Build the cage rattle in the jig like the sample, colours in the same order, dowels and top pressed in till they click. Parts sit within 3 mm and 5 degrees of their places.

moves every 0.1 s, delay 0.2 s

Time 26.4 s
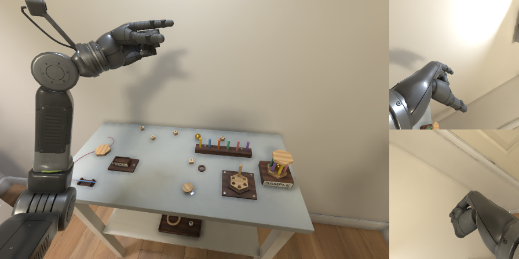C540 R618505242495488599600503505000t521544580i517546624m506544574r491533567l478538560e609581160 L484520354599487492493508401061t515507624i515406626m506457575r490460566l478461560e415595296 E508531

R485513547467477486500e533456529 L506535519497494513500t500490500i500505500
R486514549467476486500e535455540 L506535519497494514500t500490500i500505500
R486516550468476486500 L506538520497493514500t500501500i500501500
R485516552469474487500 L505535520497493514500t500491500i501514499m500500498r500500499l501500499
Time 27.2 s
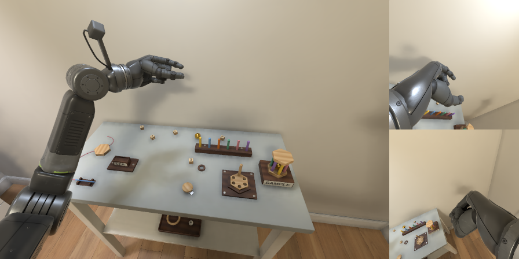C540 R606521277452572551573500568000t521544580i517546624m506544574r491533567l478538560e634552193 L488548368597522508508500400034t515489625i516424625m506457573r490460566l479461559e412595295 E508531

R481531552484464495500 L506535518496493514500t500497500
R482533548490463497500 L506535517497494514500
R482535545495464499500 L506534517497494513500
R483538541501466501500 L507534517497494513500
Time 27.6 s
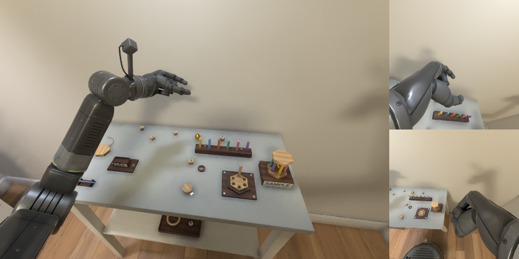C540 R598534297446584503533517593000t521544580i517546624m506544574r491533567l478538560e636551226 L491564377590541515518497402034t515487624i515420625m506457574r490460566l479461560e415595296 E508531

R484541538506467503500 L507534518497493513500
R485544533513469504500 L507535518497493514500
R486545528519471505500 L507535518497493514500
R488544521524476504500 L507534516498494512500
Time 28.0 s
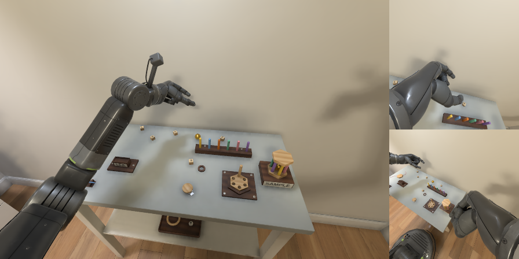C540 R592550312449583479486516598000t521544580i517546624m506544574r491533567l478538560e632558241 L494579384579558520526497404034t515487624i515420625m506457574r490460566l479461560e419594298 E508531

R490543514528480503500 L507534514498495510500
R491541508530484502500 L506534510498496508500
R491540505531486501500 L506532508499497506500e511503501
R492540504532486500500 L505532506499498504500
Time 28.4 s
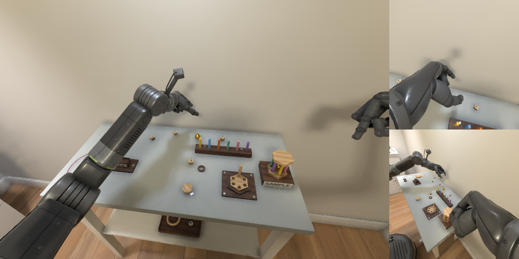C540 R588568321449586491455483587000t521544580i517546624m506544574r491533567l478538560e631570240 L497594391567570523534499406034t515487624i515420625m506457574r490460566l479461560e426594300 E508531

R492539503531487499500 L505531505500498503500
R493536501529488498500 L504528503500499502500
R494531500525490498500 L504524502
R496522499519492498500 L502517501
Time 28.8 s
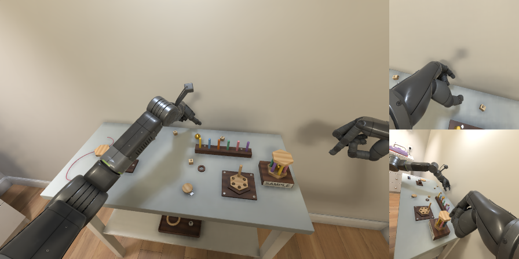C540 R585584324448584518441450563000t521544580i517546624m506544574r491533567l478538560e631581231 L499607394562574524536500407034t515487624i515420625m506457574r490460566l479461560e430597300 E508531

R497514499512495498500 L501512500
R498507499507497498500
hold
hold
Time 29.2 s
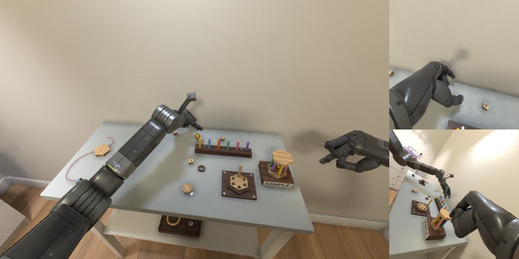C540 R584593325448579533434439544000t521544580i517546624m506544574r491533567l478538560e628590227 L500614394562575524536500407034t515487624i515420625m506457574r490460566l479461560e432599298 E508531

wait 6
R498498498 L499498499
hold
L498498499
hold
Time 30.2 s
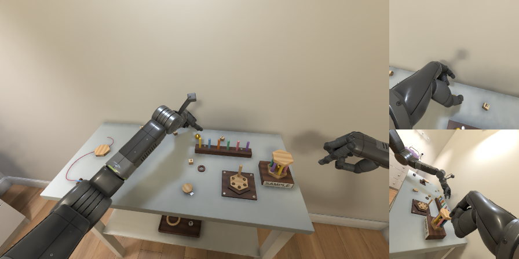C540 R583593325448579533433439542000t521544580i517546624m506544574r491533567l478538560e627591227 L500614394562575524536500407034t515487624i515420625m506457574r490460566l479461560e432600298 E508531

hold
hold
L499504495t500495500i500505500
L498510491
L497517489i500505500
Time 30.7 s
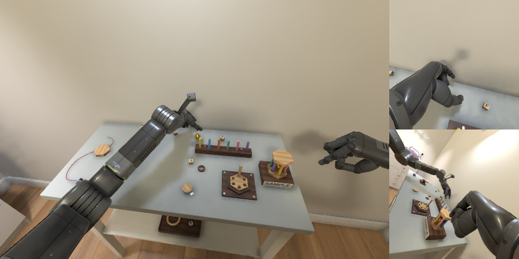C540 R583593324448579533433439542000t521544580i517546624m506544574r491533567l478538560e627591227 L500614394562575524536500407034t515487624i515420625m506457574r490460566l479461560e432599298 E508531

L498519490t500496500i500504500
L499521493t500495499i500506499r500500499
L499519496t501481496i502520495m500500497r500500498l500499498
L499516497t500498500i500503500m500499500r500499500l500499500e499504497
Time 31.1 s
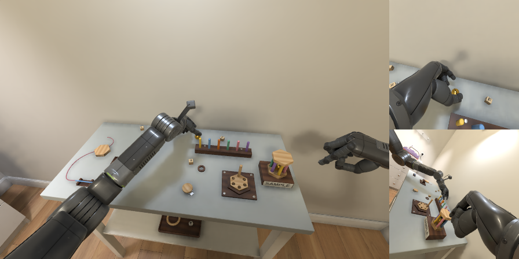C540 R583593324448579533433439542000t521544580i517546624m506544574r491533567l478538560e627591227 L499620391562575524537500407026t516482624i515425626m506457574r490460566l479461560e430604295 E508531

L499511498t499504501i499494501m500500501r500500501
L499508499t498509502i498488502r500500501l500500501
Lt499505501i499494501
Lt500501500i500499500
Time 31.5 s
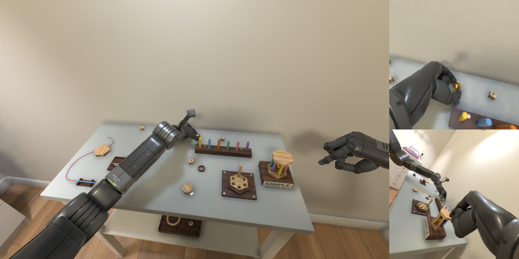C540 R583593324448579533433438542000t521544580i517546624m506544574r491533567l478538560e627591227 L499627390562575524537500407016t516475624i516432625m506456574r490460566l479460559e430606293 E508531

L499498499
hold
Lt500495500i500505500
Li500504500
Lt500495500i500504500
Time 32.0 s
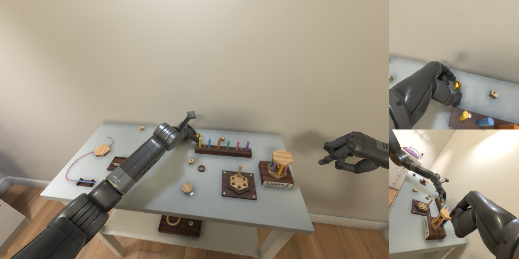C540 R583593324448579533433438542000t521544580i517546624m506544574r491533567l478538560e627591227 L499628390562575524536500407022t515479624i515427625m506457575r490460566l479461560e430606293 E508531

Lt500496500i500505500
Lt500496500
L499499499t500496500i500505500
Lt500499500i500503500
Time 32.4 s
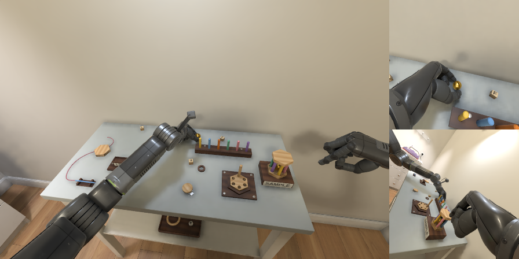C540 R583593324448579533433438542000t521544580i517546624m506544574r491533567l478538560e627591227 L499628390562575524536500407013t515473624i516433625m506457574r490460566l479461560e430606293 E508531

Lt500497499i500504499m500500499r500500499l500500499
Lm500500497r500500497l500500498
Lt500494499i500505499l500500497
Lm500500497r500500497
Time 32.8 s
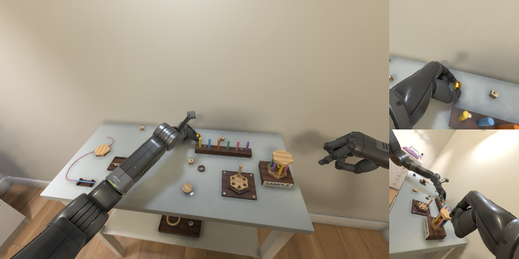C540 R583593324448579533433438542000t521544580i517546624m506544574r491533567l478538560e627591227 L499628390562575524537500407011t515472624i515435626m506457574r490460566l478460559e430606293 E508531

Lm500500497l501500498
Lt500495499m500500497r500499498
L499497499
R497499499 L499489500
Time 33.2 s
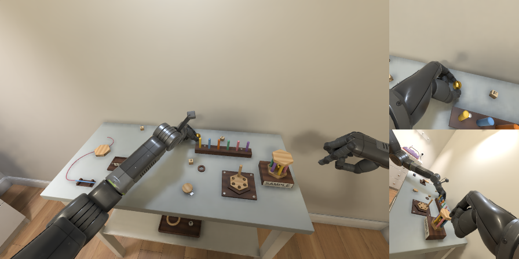C540 R583593324448579533433438542000t521544580i517546624m506544574r491533567l478538560e627591227 L499628390562575524536500407011t515471625i515435626m506456570r490460562l479460556e430606293 E508531

R496499499 L499478500
R494499499 L499465500
R493499499 L499457499
R492500499 L500452498
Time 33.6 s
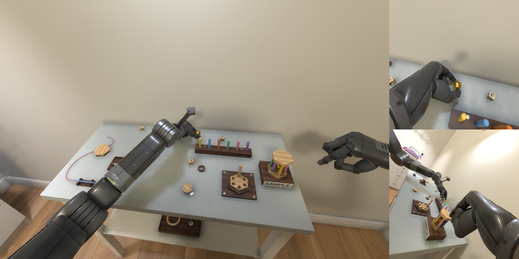C540 R583593324448579533433439542000t521544580i517546624m506544574r491533567l478538560e627591227 L499623390562575524537500407011t515471624i515435626m506457569r490459561l479460556e430605294 E508531

R491500500 L501453495e499482512
R489500500 L507461483499499500500e499488508
R487500500499500500500 L513471470499498501500e500497503
R485501499 L519485459e503507497
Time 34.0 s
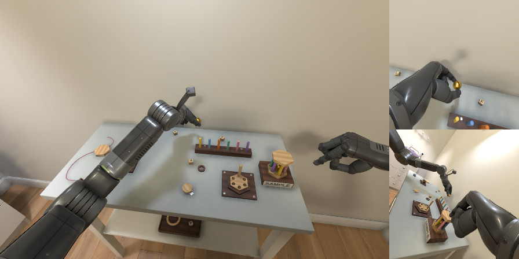C540 R580593325448579533433439542000t521544580i517546624m506544574r491533567l478538560e627592227 L500604389562574525537500407011t515471624i515435626m506457569r490459561l479460556e429599298 E508531

R485500500500500499500 L521494454500499501500e505511493
R484500500 L523500452500498501500e508513492
R483501500 L523501452
R483502500 L523501452499498501500
